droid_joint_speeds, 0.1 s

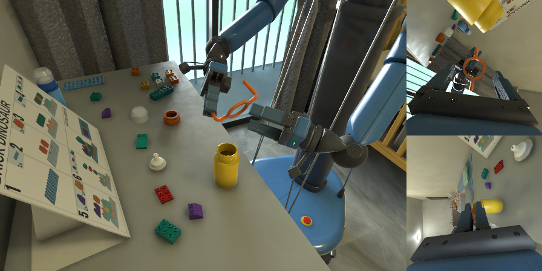R joints -4 -14 87 82 -39 157, 465 -50 154, 67 67 -32, 0 -43 -90, 12. L joints 6 -6 56 110 -78 167, 399 42 149, 46 -88 13, 41 34 85, 91. Torso joints 815. Base. Camera 811 382 533, -46 -61 -64, -79 61 -2

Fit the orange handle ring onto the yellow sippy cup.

[0.00, 0.00, 0.00, 0.00, 0.00, 0.00, 0.93, -0.33, 0.14, -0.19, 0.33, 0.15, -0.14, 0.15, 0.000, 0.000, 0.000, 0.00]
